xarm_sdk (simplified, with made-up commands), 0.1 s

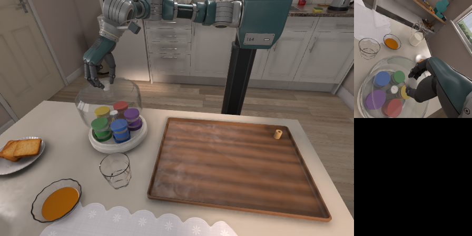R 578 -559 236, -1 -2 -100, 81 -58 1, 22, tips 15 29 124, 23 65 125, 6 68 125, -10 43 56, -22 42 51. Base. Camera 1086 -240 529, -76 -12 -63, -14 99 -2
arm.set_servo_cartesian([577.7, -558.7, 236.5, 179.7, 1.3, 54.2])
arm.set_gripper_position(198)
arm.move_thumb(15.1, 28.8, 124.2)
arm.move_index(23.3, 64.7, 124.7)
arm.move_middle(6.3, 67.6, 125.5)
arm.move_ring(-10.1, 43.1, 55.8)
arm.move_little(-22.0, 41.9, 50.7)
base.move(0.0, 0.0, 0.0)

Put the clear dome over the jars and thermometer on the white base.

arm.set_servo_cartesian([578.5, -556.1, 226.5, 179.4, 1.7, 54.2])
arm.set_gripper_position(69)
arm.move_thumb(15.7, 48.3, 117.9)
arm.move_index(21.8, 55.9, 121.9)
arm.move_middle(5.9, 54.9, 120.5)
arm.move_ring(-10.2, 43.4, 55.7)
arm.move_little(-21.4, 41.4, 51.1)
